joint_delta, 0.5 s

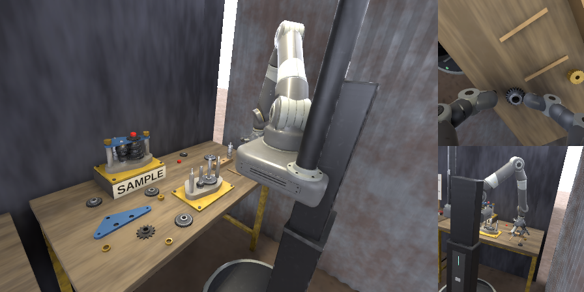R joints 57 40 7 126 -20 19 -8, 323 -316 84, 0 2 -100, 83 -56 -1, 35, tips 0 -30 158, 30 124 157, 0 28 160, -30 125 157. Torso joints 872. Base. Camera -159 665 589, 56 -74 -37, -77 -63 9

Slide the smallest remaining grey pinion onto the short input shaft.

R537579481435510475499501t500499500i500500500m500500500r500500500 B500500500
